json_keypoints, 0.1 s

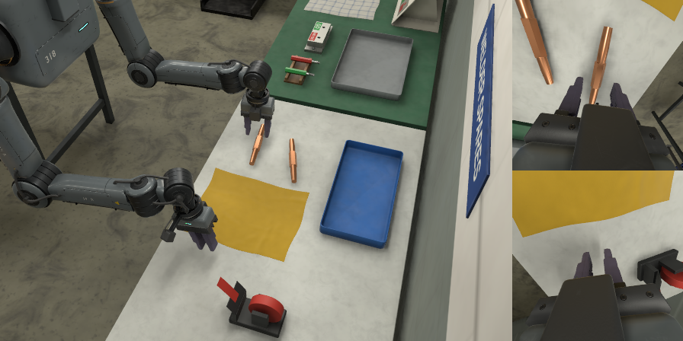R 499 -183 913, 26 0 -97, 97 0 26, 24. L 478 256 918, 0 0 -100, -99 -15 0, 50. Base. Camera 877 -824 1976, -24 64 -73, 94 35 -1
{"right": {"points": [468.1, -182.9, 1028.7, 478.3, -182.8, 907.1, 520.6, -182.9, 918.6]}, "left": {"points": [477.5, 256.9, 1038.4, 442.9, 251.1, 918.4, 512.2, 261.6, 918.4]}, "base": [0.0, 0.0, 0.000]}

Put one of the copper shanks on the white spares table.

{"right": {"points": [468.1, -182.8, 1024.7, 478.3, -182.8, 903.1, 520.6, -182.9, 914.6]}, "left": {"points": [477.6, 256.9, 1034.8, 442.9, 251.2, 914.9, 512.1, 261.6, 914.8]}}
